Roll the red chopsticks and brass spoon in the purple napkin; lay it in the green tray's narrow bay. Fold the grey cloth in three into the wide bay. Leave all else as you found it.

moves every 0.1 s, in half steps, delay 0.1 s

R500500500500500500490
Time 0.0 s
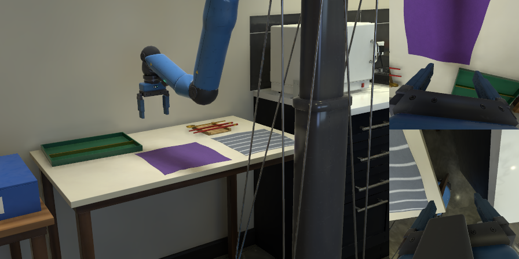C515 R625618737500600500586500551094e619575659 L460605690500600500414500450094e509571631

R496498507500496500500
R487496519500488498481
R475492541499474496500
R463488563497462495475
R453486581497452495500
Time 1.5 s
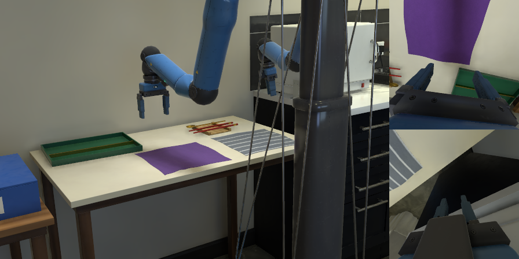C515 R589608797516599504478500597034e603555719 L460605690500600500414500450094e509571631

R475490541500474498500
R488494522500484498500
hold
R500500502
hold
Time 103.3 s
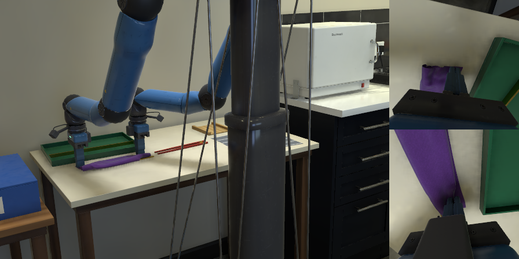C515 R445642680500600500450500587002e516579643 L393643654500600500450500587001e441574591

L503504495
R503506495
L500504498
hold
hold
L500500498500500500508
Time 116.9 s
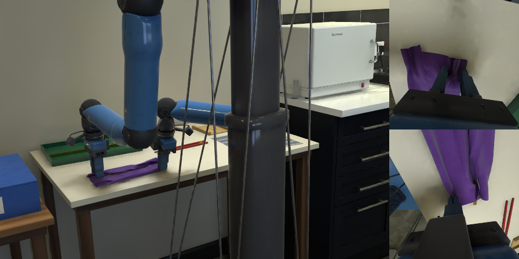C515 R470641637488597522452474584002e557587625 L415642627500600500451500587032e462587563

L500500500500500500490
hold
L500500500500500500490
L500500500500500500490
L500500500500500500490
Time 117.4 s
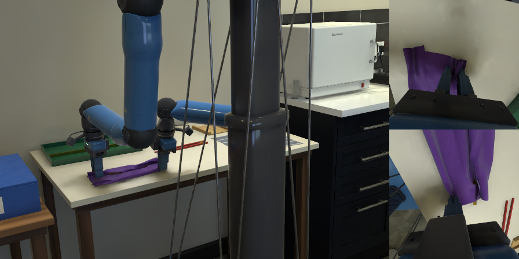C515 R470640637488597522452474584002e557587625 L415642627500600500451500587013e462587564

L502500500500500500494
L502500500500500500495
hold
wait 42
L498496500
L498492501
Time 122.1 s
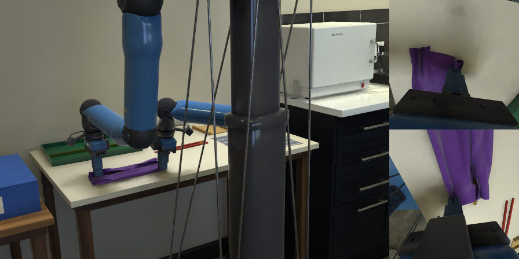C515 R470641637488597522452474584002e557587625 L415642628500600500451500587003e462587564

L497486503
L497482505
L493480511
L492482516498500500500
L488486522494500499500
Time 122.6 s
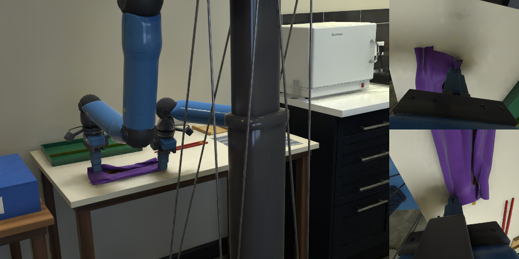C515 R470640637487597522452474584002e557587625 L413637630501600499451501587003e460586566

L485492527493500496500
L484496529493500496500
L487502528493500496500
L487506526493500496500
L486508523493500496500
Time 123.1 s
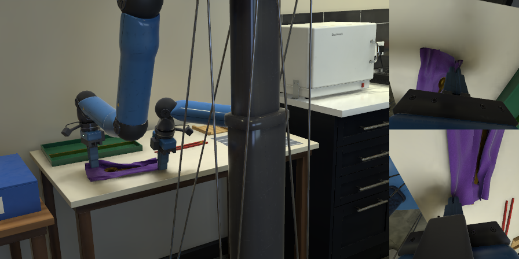C515 R470640637487597522452474584002e557587625 L409637637504600492451509587003e453583577

L489510520495500497500
L492510516497500497500
L493508511496500499500
L494504507
hold
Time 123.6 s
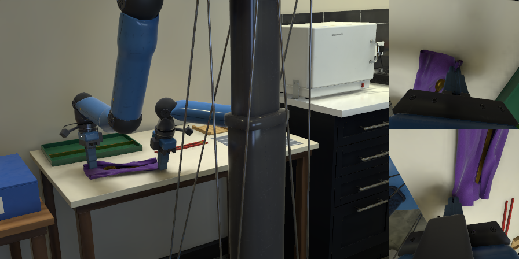C515 R470640637487597522452474584002e557587625 L407640641507599488451514586003e449580583

hold
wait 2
L500498502500500500507
L500496502500500500512
hold
L498496501500500500519
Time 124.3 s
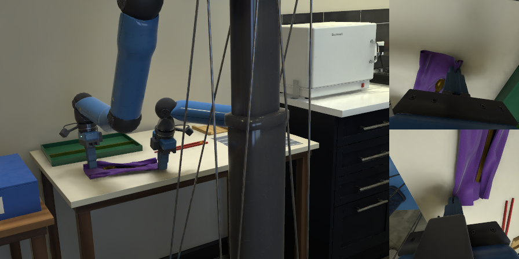C515 R470641637487597522452474584002e557587625 L407639642507599488451514586007e449580583

hold
L500496500
L500490500504502501500
L502482500505504503500
L508478500505506503500
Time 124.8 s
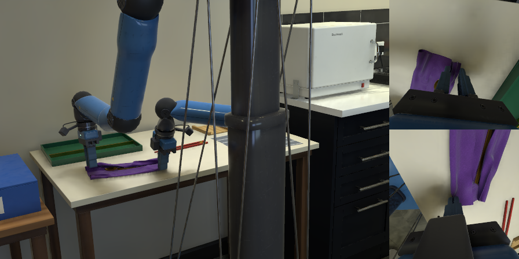C515 R470641637488597522452474584002e557587625 L407638642506599489452513587022e449580583

L516474500507510504500
L533480500507514504500
L549490502508518502500
L560498501506520501500
L566502500506520501500
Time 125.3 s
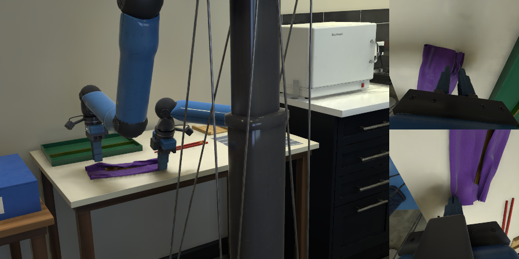C515 R470641637488597522452474584002e557587625 L414633642502600495462505592022e455583578

L564504500506520501500
L556504500504518501500
L541502502504512501500
L527502501502508500500
hold
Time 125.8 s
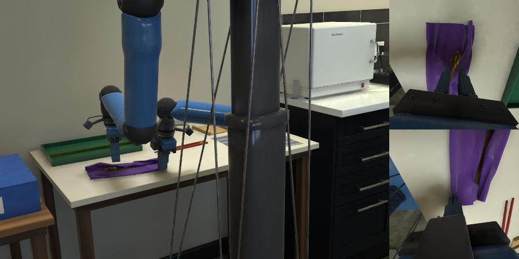C515 R470640637488597522452474584002e557587625 L429634642500600500477500597022e462586571

hold
L500500500
hold
L502500499500500500497
L508504494
L512510486
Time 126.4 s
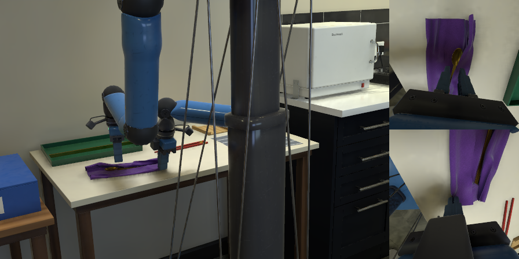C515 R470641637488597522452474584002e557587625 L431634642500600500479500598022e463586570

L518516480500500498500
L518520478
L512524486
L505524497
L500516508500502500500
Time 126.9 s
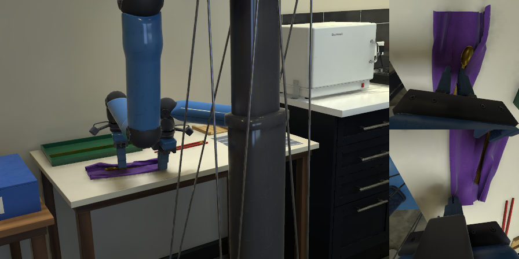C515 R470640637488597522452474584002e557587625 L435639638501600500479500598019e465587565

L497506518
L497500522
L497500522
L497500522
L495498519
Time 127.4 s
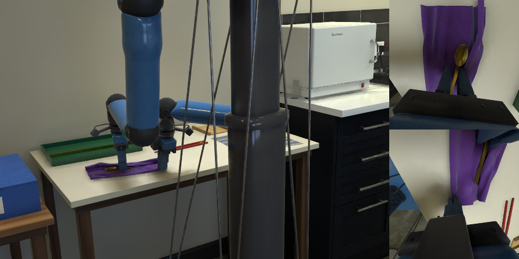C515 R470641637488597522452474584002e557587625 L434641642501600500480500598019e464586568

L497498512
hold
L501500494
L502500490
L502500492
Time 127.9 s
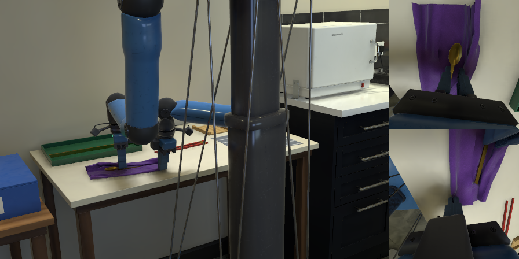C515 R470641637488597522452474584002e557587625 L434641645501600500480500598019e463586570

hold
hold
hold
hold
L500504500
L498508500500500502481
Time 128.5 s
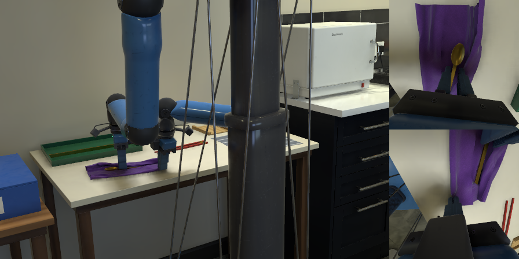C515 R470641637488597522452474584002e557587625 L434641644501600500480500598019e463586570

L498506500
L500502500
hold
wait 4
L498500500
L496498499
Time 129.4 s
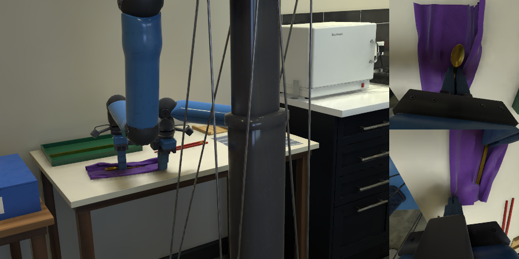C515 R470641637488597522452474584002e557587625 L434642644500600500480500598008e463586570

L490498498
L484496496
L481496495502498499500
L476496496
L474498496500500500500
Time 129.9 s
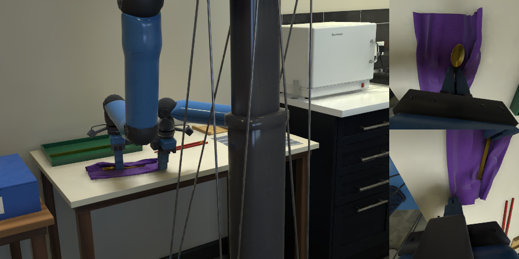C515 R470640637487597522452474584002e557587625 L430642643501600501479499598008e462586570

L472498495
L472498495
L472498495
L474498496
L474498496
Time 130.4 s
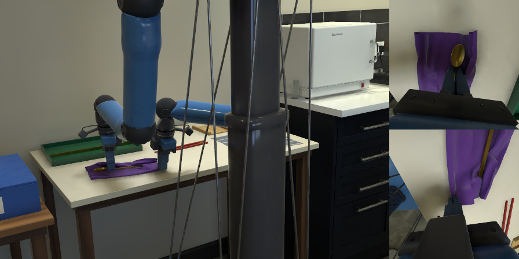C515 R470641637487597522452474584002e557587625 L423642641501600500480500598008e460585571

L472500495
L473500493
L473498493
L472498495
L472498495
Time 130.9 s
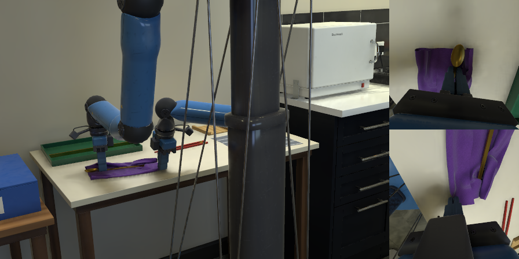C515 R470641637487597522452474584002e557587625 L416642640501600500480500598008e458585572

L474498496
L475498494
L475498494
L474500496
L478500497
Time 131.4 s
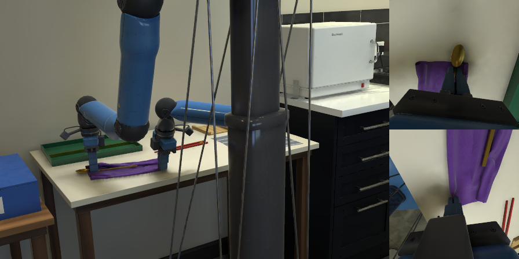C515 R470641637488597522452474584002e557587625 L408641638500600501480500598008e455584574

L484498496
L490498498
hold
hold
hold
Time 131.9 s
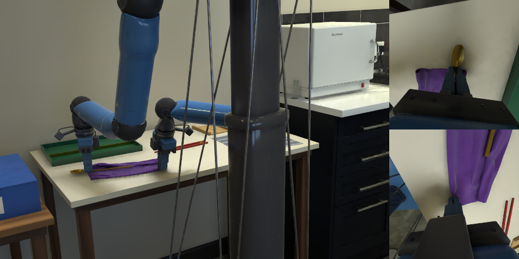C515 R470641637488597522452474584002e557587625 L404641638500600500479500598008e453584574

L500492502
L497482503
L495468511
L491460518500498500500
L487462536501496502500
L483470551501492502500
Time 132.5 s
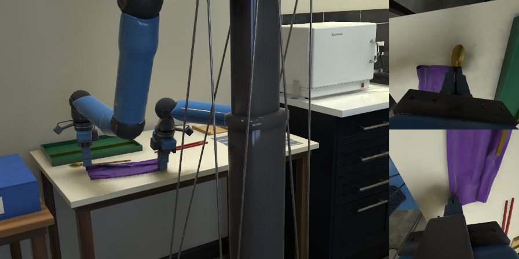C515 R470640637488597522452474584002e557587625 L403635640500600501479499598008e452583577

L476480568504488501500
L473488580506484501500
L472490584508484502500
L472492584508484502500
L471498581508484502500
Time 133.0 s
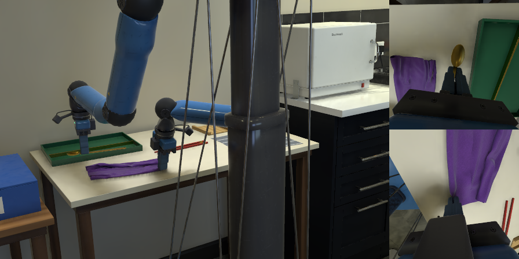C515 R470641637488597522452474584002e557587625 L397630659498600504468496594008e443575591

L470504579507486504500
L473516567507488504500
L476526554507492504500
L483532535506494501500
L491534518
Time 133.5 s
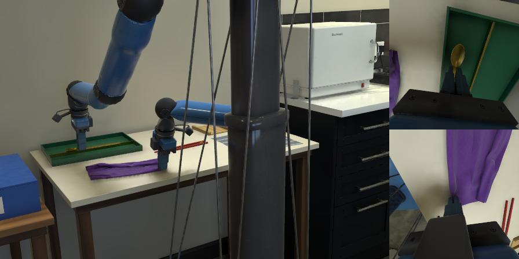C515 R470641637488597522452474584002e557587625 L389634679495599509457489589008e435561607

L497528505
L500518500
hold
hold
hold
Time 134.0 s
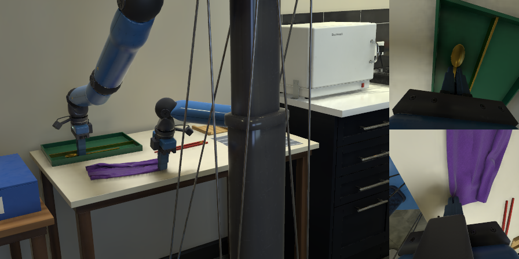C515 R470641637488597522452474584002e557587625 L388640681495599511455488589008e432556611

L500500500
L500502500
L500504500
L500506500
L500504500
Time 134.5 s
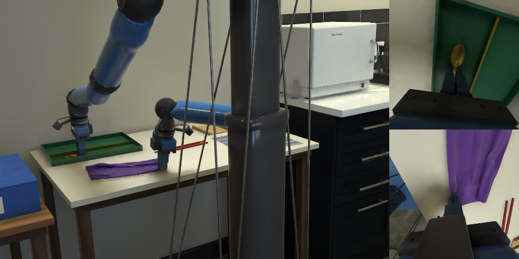C515 R470641637488597522452474584002e557587625 L388641681495599511455488589008e432555612

L500506500
L500508500500500500500
L500500500
hold
hold
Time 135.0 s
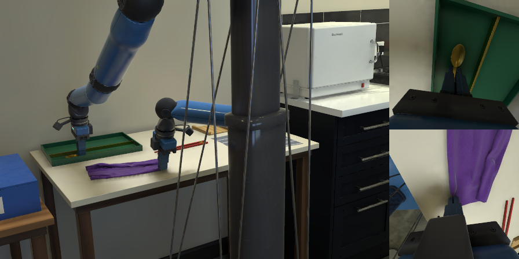C515 R470641637487597522452474584002e557587625 L388641681494599511455488589008e432554612

hold
hold
hold
L500498498500500500510
L500496498500500500511
hold
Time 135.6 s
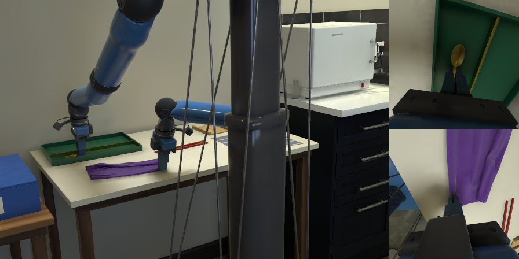C515 R470641637488597522452474584002e557587625 L388641681494599510455488589008e432555612

L500494500
L500488500
L501478496500500500507
L505466489
L510458476499502498506
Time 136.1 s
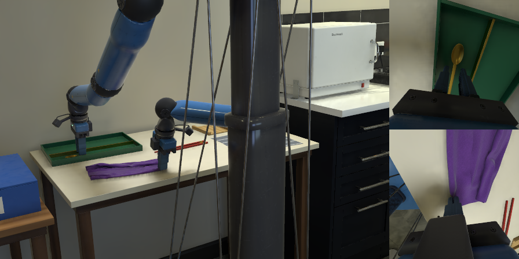C515 R470641637488597522452474584002e557587625 L388637681494599511455488589026e433557610

L523460452495506497500
L532468430493508496500
L541482413493510496500
L547492403493512496504
L552500400492512498500
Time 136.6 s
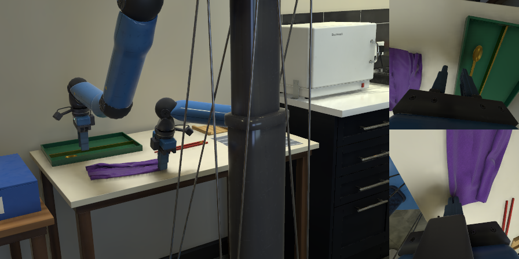C515 R470641637488597522452474584002e557587625 L397628661498600506462494592036e444575591

L554506402492510498500
L554508402494510499500
L554508402495512497500
L550508410495512497500
L544506418496510499500
